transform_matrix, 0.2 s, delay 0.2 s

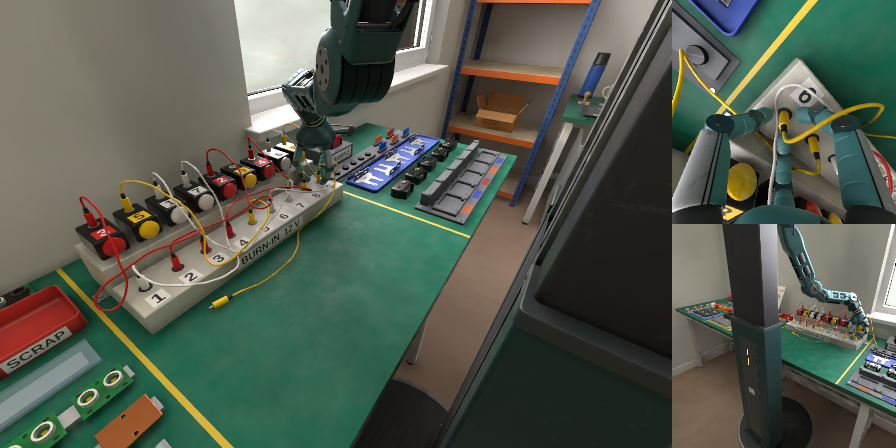R 443 -277 65, 0 0 -100, -28 96 0, 32, tips 0 -24 153, 21 12 153, -22 13 153. Base. Camera -44 304 442, 48 -66 -58, -80 -59 2
matrix: -0.960 -0.280 -0.001 0.443 -0.280 0.960 0.000 -0.277 0.001 0.000 -1.000 0.065; gripper: 0.032; thumb: 0.000 -0.024 0.153; index: 0.021 0.012 0.153; middle: -0.022 0.013 0.153
base: 0.000 0.000 0.000

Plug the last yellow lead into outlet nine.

matrix: -0.958 -0.288 0.001 0.427 -0.288 0.958 0.000 -0.270 -0.001 0.000 -1.000 0.121; gripper: 0.026; thumb: 0.000 -0.019 0.153; index: 0.016 0.010 0.152; middle: -0.020 0.012 0.153
